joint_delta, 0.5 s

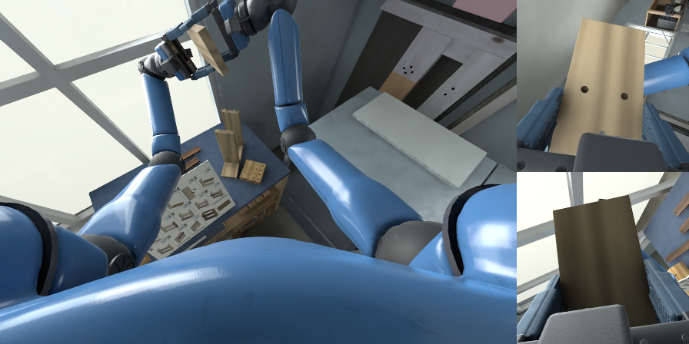R joints -15 59 85 57 -98 63, 636 130 1489, 13 90 -42, -15 -40 -90, 90. L joints 10 47 72 127 -101 -140, 591 127 1498, -31 -85 42, -15 -40 -91, 89. Torso joints 835. Base. Head -2 62. Camera 95 -2 1742, 47 -2 -88, -4 -100 0

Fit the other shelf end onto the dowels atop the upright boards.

R499501498501500499490 L505505483503488494505 B500500500
